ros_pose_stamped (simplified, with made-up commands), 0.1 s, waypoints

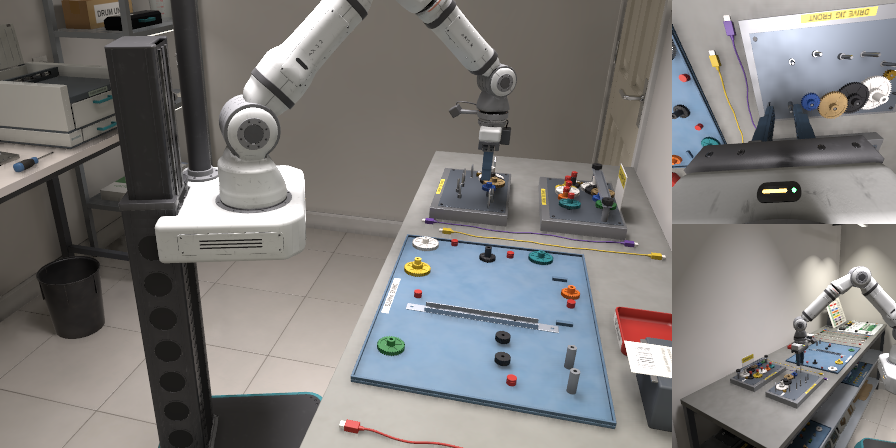R 609 126 111, 0 0 -100, 33 94 0, 27. Base. Camera 174 -1234 615, 5 91 -42, 100 -5 0
pose: {position: {x: 0.6092, y: 0.1256, z: 0.1111}, orientation: {x: -0.167, y: -0.986, z: 0.001, w: 0.001}}
gripper: {position: 0.0267}
base: {forward: 0.0000, left: 0.0000, turn_left: 0.000}

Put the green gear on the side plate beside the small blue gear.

pose: {position: {x: 0.5704, y: 0.0575, z: 0.1118}, orientation: {x: -0.167, y: -0.986, z: 0.000, w: 0.005}}
base: {forward: 0.0008, left: 0.0000, turn_left: 0.000}
